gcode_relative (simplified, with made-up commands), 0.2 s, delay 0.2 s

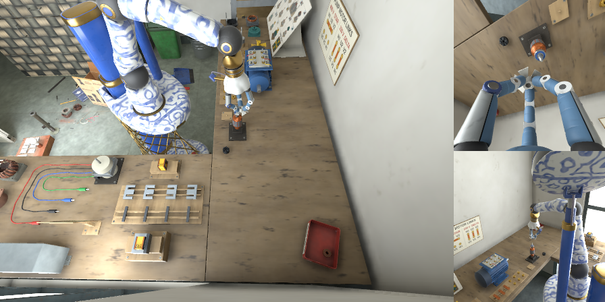R 503 160 206, 13 4 -99, 23 97 7, 14, tips 0 -16 147, 12 7 147, -13 8 147. Base. Camera 860 -264 812, -38 35 -86, 74 67 -5

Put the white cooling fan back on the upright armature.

G91 G1 X-3.7 Y2.4 Z-7.7 A0.2 B0.8 C-0.3 S0.1
